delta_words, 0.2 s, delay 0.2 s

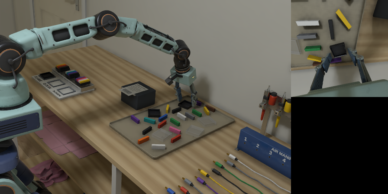R 230 734 1452, 22 93 28, -79 0 61, 65. Base. Camera 1533, 3 45 89, 100 -6 0

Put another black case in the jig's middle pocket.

R down 5
